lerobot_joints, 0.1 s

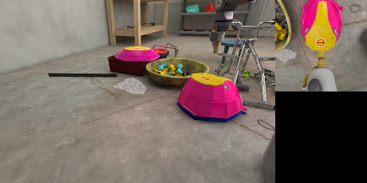R joints 46 71 79 94 1 -71 70, 478 -446 287, 1 1 -100, -89 45 0, 40. Torso joints 192. Camera 462 312 443, 43 -78 -45, -88 -47 -2
{"j1.pos": 46.4, "j2.pos": 71.1, "j3.pos": 78.7, "j4.pos": 94.4, "j5.pos": 0.6, "j6.pos": -71.1, "j7.pos": 70.1, "grip.pos": 100, "t1.pos": 191.7}

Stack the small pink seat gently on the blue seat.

{"done": true}
